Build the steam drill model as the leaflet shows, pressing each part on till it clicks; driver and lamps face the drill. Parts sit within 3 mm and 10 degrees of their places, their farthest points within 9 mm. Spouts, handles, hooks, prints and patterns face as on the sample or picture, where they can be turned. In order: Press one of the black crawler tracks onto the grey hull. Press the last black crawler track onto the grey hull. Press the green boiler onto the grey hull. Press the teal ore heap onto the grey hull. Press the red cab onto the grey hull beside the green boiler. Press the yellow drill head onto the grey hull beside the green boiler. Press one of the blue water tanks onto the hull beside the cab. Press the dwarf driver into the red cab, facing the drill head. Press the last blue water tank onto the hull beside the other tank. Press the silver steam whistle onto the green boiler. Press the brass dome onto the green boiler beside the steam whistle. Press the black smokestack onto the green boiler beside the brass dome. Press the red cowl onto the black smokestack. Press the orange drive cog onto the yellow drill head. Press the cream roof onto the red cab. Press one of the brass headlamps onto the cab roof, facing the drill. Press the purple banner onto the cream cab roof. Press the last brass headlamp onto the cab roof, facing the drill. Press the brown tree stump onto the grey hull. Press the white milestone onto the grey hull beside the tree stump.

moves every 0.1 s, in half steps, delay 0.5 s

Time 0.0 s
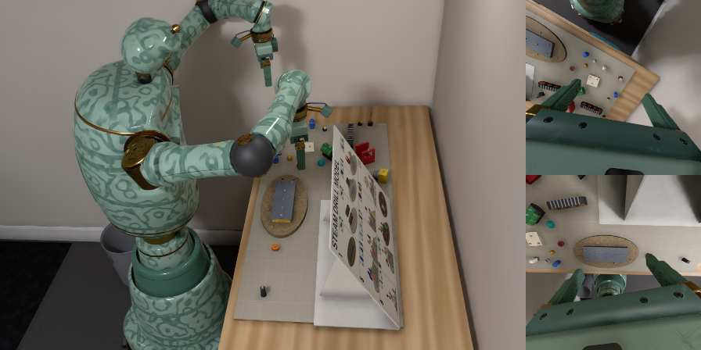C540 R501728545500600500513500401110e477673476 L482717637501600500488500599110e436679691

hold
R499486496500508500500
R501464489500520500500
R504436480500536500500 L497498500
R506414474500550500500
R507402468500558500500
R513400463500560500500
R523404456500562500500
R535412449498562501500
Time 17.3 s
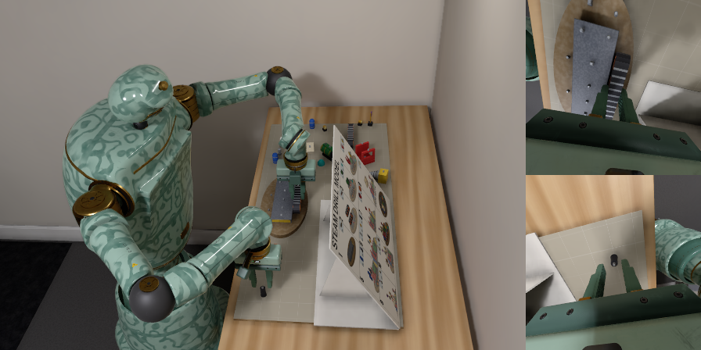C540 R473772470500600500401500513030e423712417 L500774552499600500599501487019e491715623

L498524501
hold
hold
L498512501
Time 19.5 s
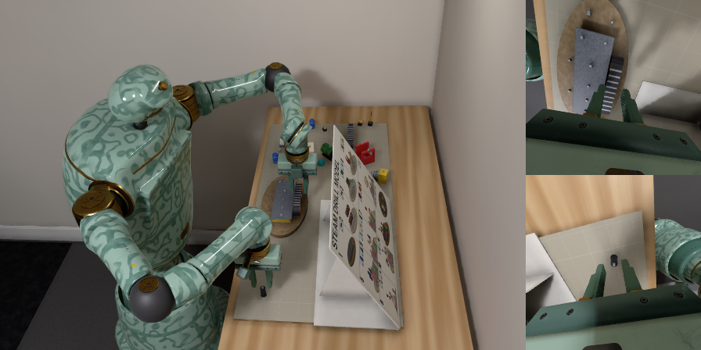C540 R472772470500600500401500513030e423712417 L502769556499600500599501487029e489712627

L562500600
L562498600
L563498599
L563498599
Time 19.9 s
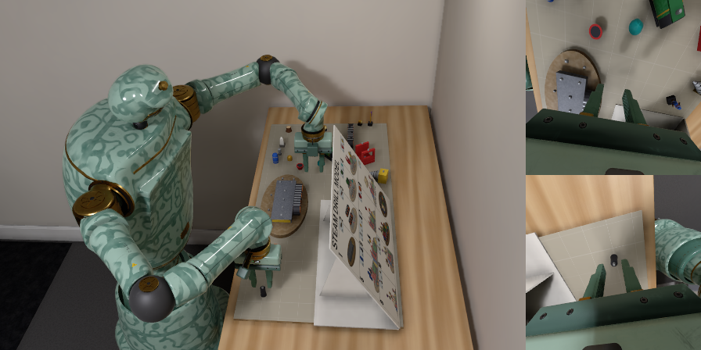C540 R472772470500600500401500513030e423712417 L514767574499600500599501487035e482713640

L563498599
L562502597500500497500
L557508591
L543514569
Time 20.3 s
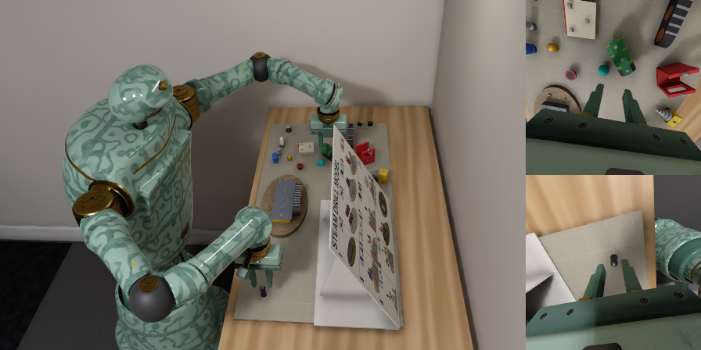C540 R472772470500600500401500513030e422712417 L529767598499600500599501486035e477714648

L529520543e510502487
L515520521
L505514506
L500508500
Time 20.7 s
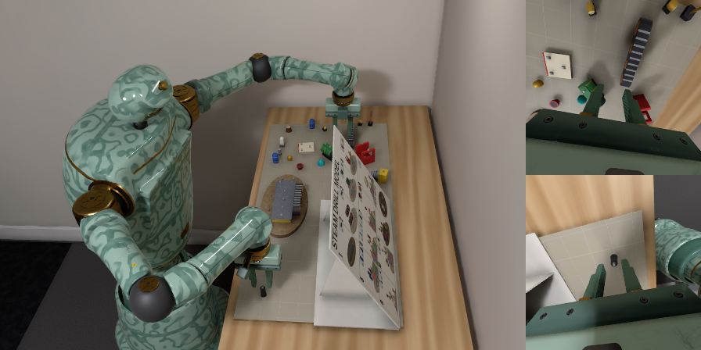C540 R472772470500600500401500513030e423712417 L543767620499600499599501486035e477715648

hold
hold
hold
hold
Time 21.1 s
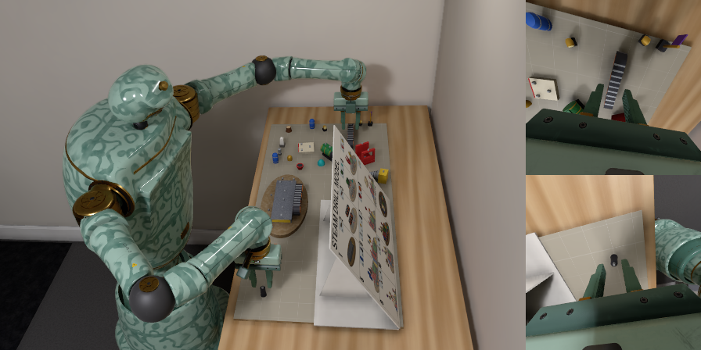C540 R472772470500600500401500513030e423712417 L549770630499600499599500486035e479716645

L499512498
L499526496
L497526497
L499520498
L498512501
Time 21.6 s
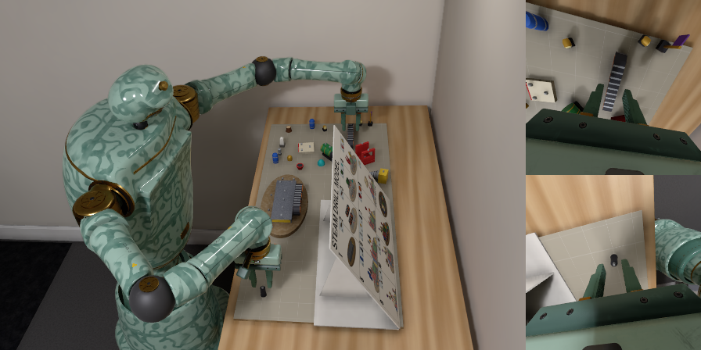C540 R472772470500600500401500513030e423712417 L550772630500600500599500486035e479717645

L500506500500502500465
L498502501
hold
hold
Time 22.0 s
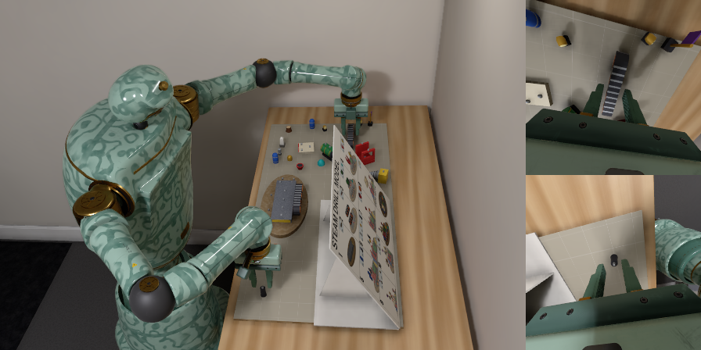C540 R473772470500600500401500513030e423712417 L550776630500600500599500486035e479718645

hold
hold
hold
hold
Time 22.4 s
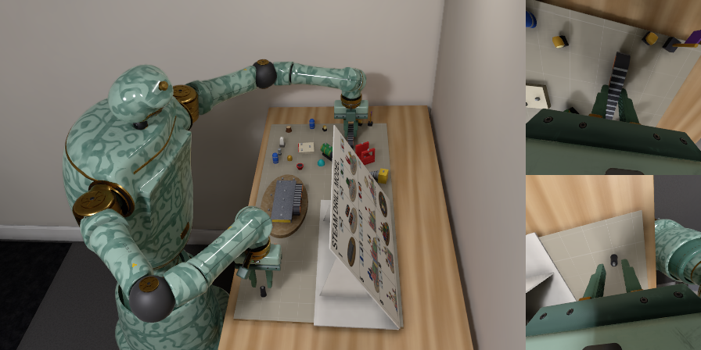C540 R472772470500600500401500513030e423712417 L550778630500600500599500485019e479719645

L497496500
L497476497
L494450492
L475430474
L454424452
L436444431500498500500
L423470419
L418490413498500501500
L415500412
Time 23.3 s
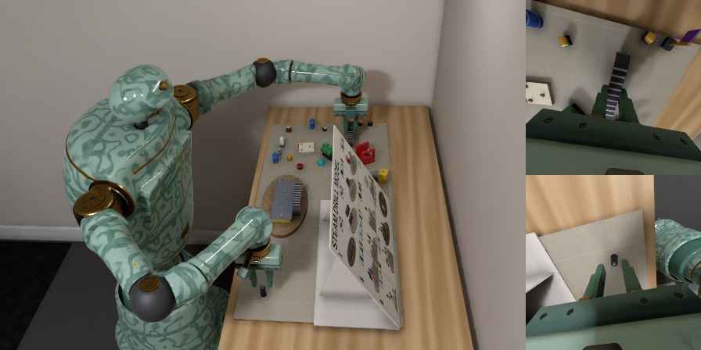C540 R473772470500600500401500513030e423712417 L549773629500600500599500486019e478717646

L413502411
L415502410
L415502410e512490487
L415502410e518488482
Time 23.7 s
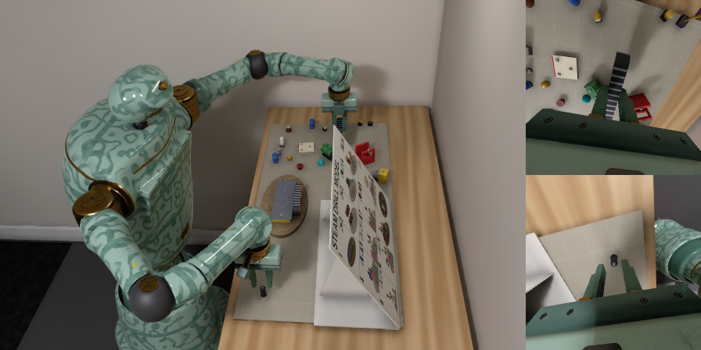C540 R472772470500600500401500513030e423712417 L537762616501600501599499487019e473713652

L413502411e525492474
L415502412e531492463
L415502410e538490455
L415504410
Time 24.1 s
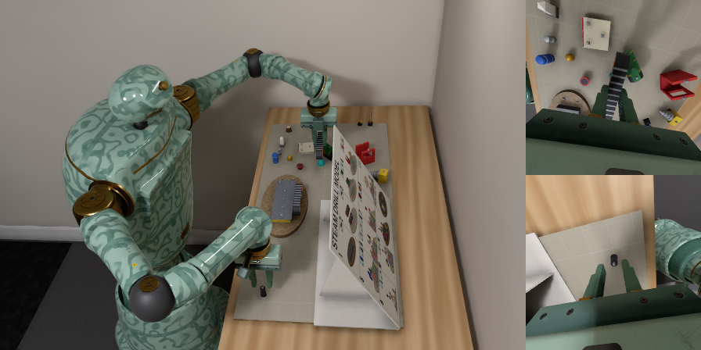C540 R472772470500600500401500513030e423712417 L519763598501600501599499486019e472713653

L416506414
L420510418
L437516435498498501500
L457522455
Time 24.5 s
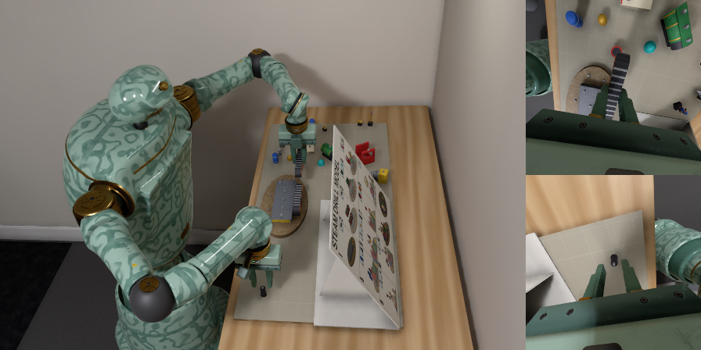C540 R473772470500600500401500513030e423712417 L501764579501600501599499486019e477711647

L478520477
L491516492
hold
hold
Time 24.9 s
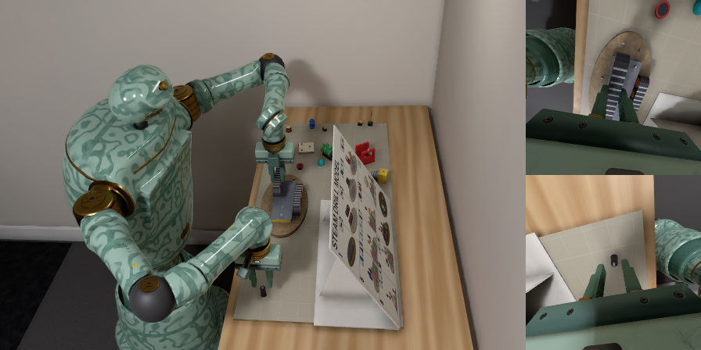C540 R473772470500600500401500513030e423712417 L486765563501600501599499486019e487709633

hold
L498498501
hold
hold
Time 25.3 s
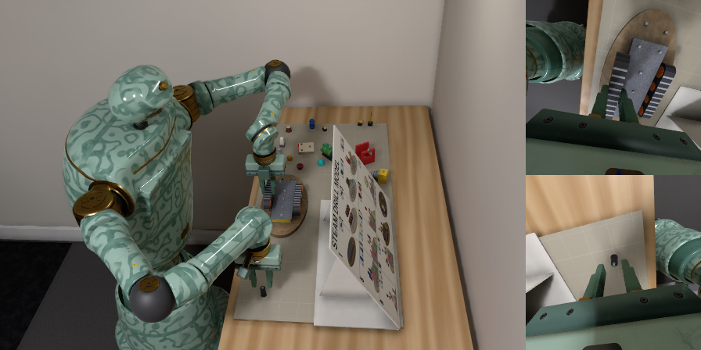C540 R473772470500600500401500513030e423712417 L478770555500600500599500487019e490711626

hold
L499510498
L497522500499502498500
L498522501
L500512500
L500508500
L498508501
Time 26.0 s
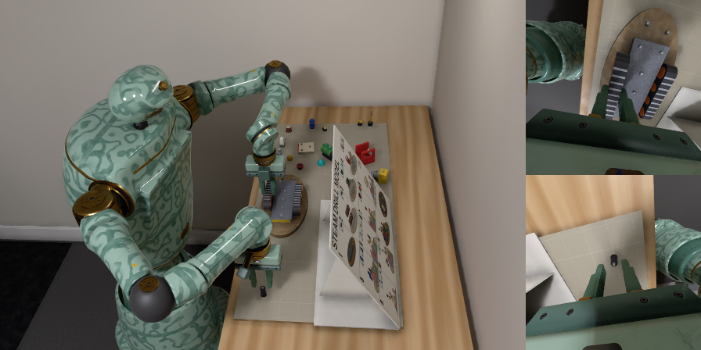C540 R472772470500600500401500513030e423712417 L478771555500600500599500487019e490711626

L498510501
L498514501
L498520501
L498526501
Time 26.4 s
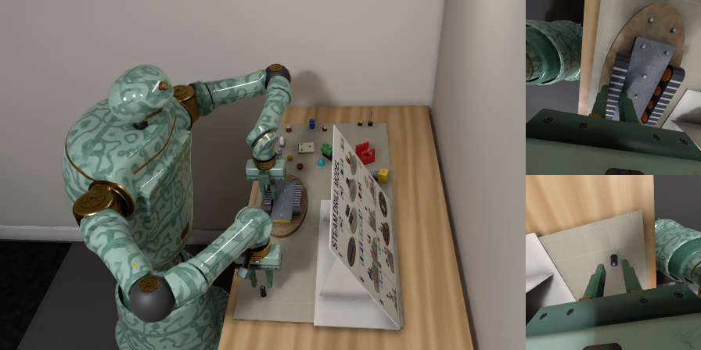C540 R472772470500600500401500513030e423712417 L478775555501600499599499486019e490714626

hold
hold
L498514501
L498502501
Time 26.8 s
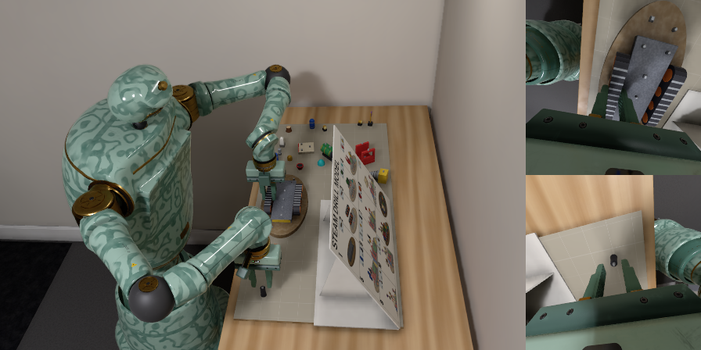C540 R472772470500600500401500513030e423712417 L478776555501600499599499486019e490715626

L498500501
L498502501500500500510
hold
hold
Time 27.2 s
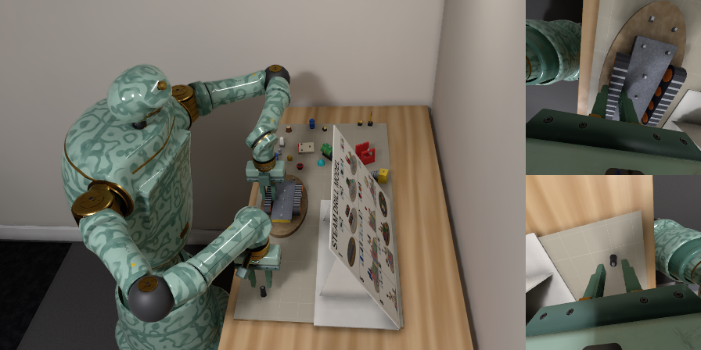C540 R472772470500600500401500513030e423712417 L478776555501600499599499486019e490715626

hold
hold
hold
L500494500
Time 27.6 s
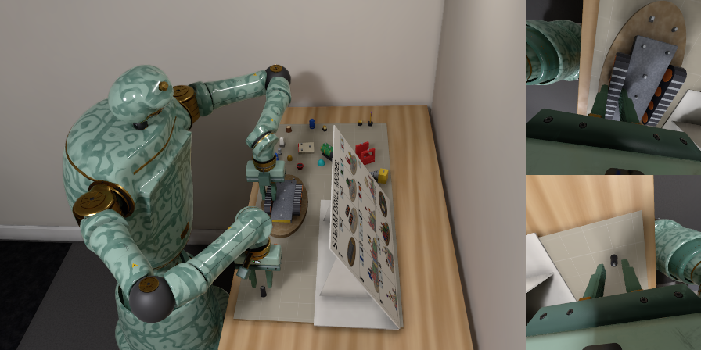C540 R472772470500600500401500513030e423712417 L478776555501600499599499486029e490715626

L503476503
L509460511500502500500
L531460534500514500500
L556470560500526500540
L569480575501532502540
L575486578503536500528
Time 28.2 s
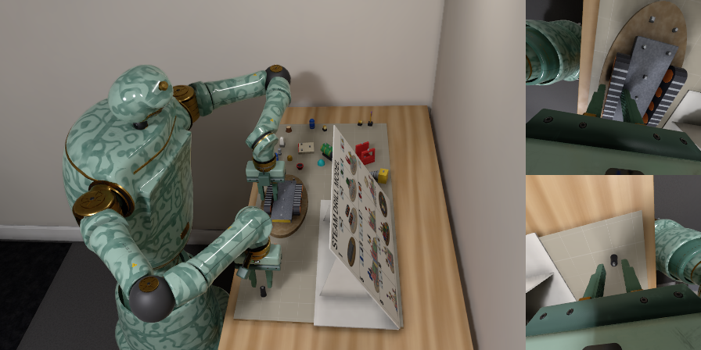C540 R472772470500600500401500513030e423712417 L478776555501600499599499486029e490715626

L576490580502536499500
L577492581500536500500
L577492581500536500500
L577492581502536499500
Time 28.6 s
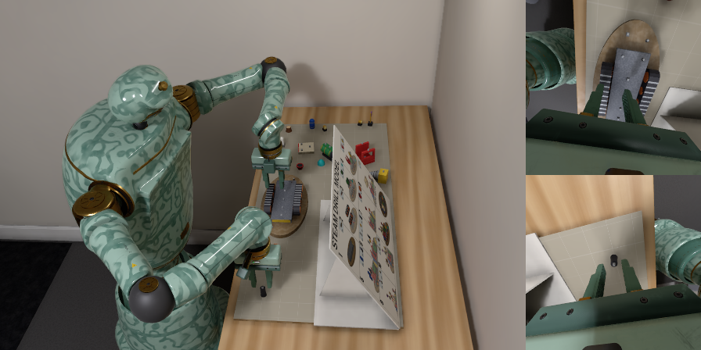C540 R472772470500600500401500513030e423712417 L483769560501600499598499479034e486711635

L577492581502536499500
L576494580502534499500
L573498577502534499500
L567504569502532499500
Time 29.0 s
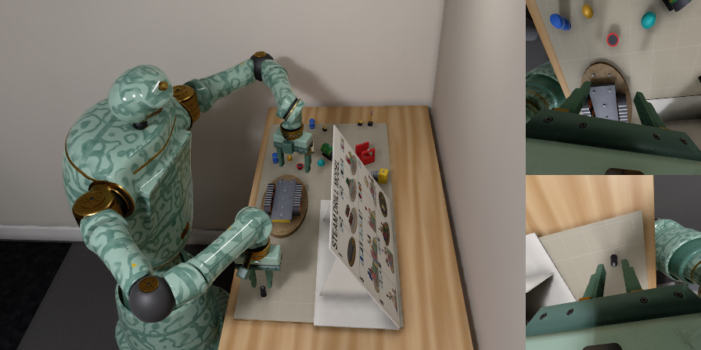C540 R472772470500600500401500513030e422712417 L501765579500600499588500452078e477713647

L551512551500524497500
L533518532500514497500
L516518515502508499500
L504514505
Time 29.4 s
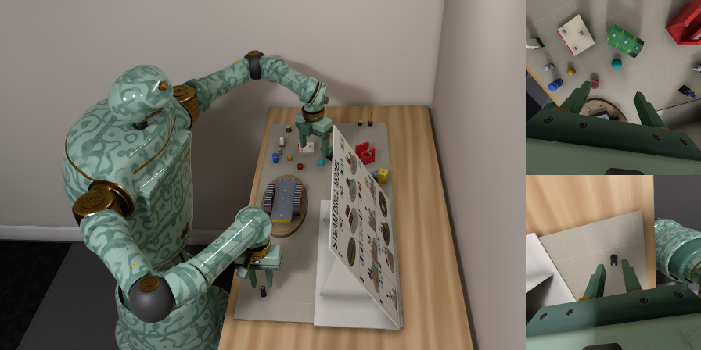C540 R472772470500600500401500513030e422712417 L518764596499600499572500430078e473714652

L500508500
hold
hold
hold
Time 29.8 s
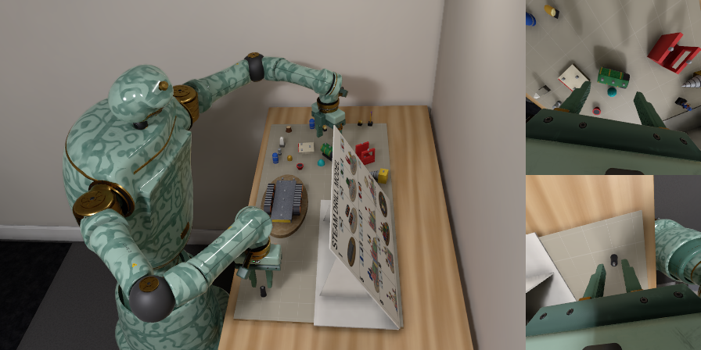C540 R472772470500600500401500513030e423712417 L529766608500600499558500419078e472716652

hold
L497520500
L496542501
L498548501
